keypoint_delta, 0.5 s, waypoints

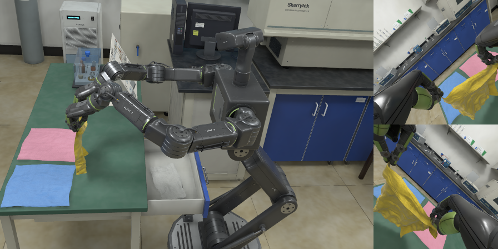R -357 878 1377, -16 99 -5, -94 -17 -30, 0, tips 17 46 122, 23 56 126, 5 49 122, -10 43 56, -22 42 51. L -339 830 1191, -17 99 0, 98 17 -4, 0, tips 14 -41 124, 26 -46 124, 7 -47 126, -10 -43 56, -22 -42 51. Base. Camera 1918, 5 55 84, 100 -9 0

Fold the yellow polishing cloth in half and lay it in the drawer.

R500500500500500499500500499t501518490i497485494m500494496r500500500l500500500 L500500500t505471486i493513494m497514491r500500500l501500501 B499500500
